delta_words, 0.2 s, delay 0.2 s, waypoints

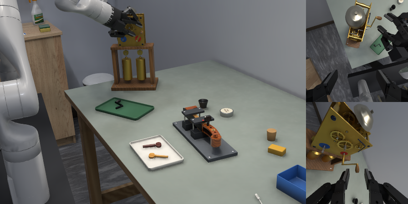R -93 338 1528, 64 51 57, 66 -75 -7, 36. L -241 242 1625, 10 99 -7, 13 -9 -99, 85. Camera 612, -2 39 92, 100 6 0

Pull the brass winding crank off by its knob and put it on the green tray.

R right 13 down 9 away 10 tipaway 0 L right 0
